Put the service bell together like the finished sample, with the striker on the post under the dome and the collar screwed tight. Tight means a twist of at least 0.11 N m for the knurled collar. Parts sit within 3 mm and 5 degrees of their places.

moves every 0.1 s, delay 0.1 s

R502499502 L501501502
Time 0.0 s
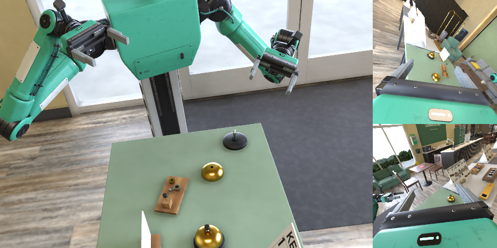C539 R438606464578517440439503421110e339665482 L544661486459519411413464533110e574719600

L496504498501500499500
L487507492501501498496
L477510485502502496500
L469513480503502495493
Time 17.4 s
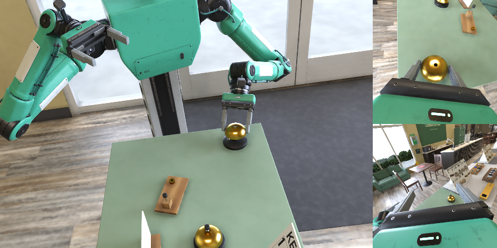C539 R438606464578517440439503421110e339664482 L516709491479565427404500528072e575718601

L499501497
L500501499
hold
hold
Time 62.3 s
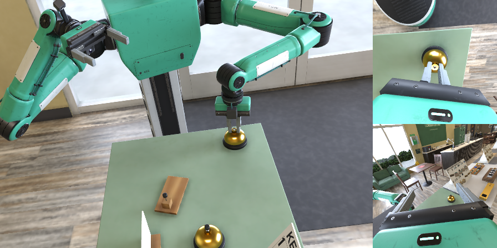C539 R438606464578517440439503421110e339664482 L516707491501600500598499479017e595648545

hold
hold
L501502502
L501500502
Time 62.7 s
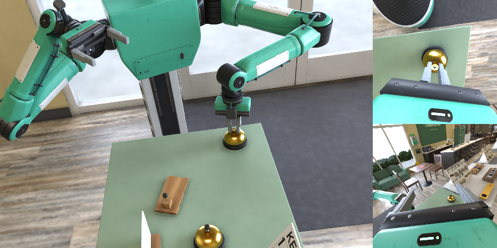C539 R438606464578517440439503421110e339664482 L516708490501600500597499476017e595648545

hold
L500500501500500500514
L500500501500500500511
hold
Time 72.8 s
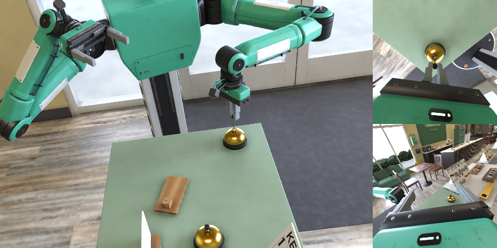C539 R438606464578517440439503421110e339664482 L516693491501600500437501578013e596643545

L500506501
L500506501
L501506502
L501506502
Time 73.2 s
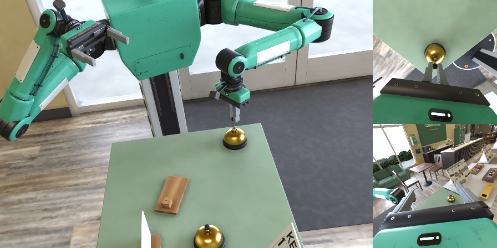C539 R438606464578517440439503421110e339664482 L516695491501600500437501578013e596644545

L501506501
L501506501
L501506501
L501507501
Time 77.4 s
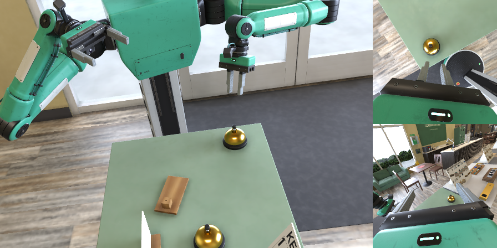C539 R438606464578517440439503421110e339664482 L519680507488595472419507559030e609642571

hold
hold
hold
hold
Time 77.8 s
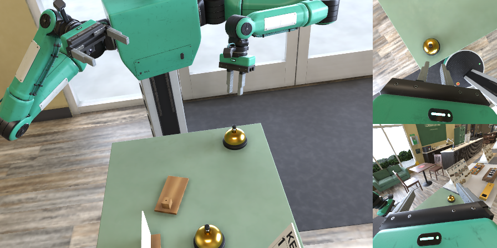C539 R438606464578517440439503421110e339664482 L519680507488595472419507559030e609642571

done
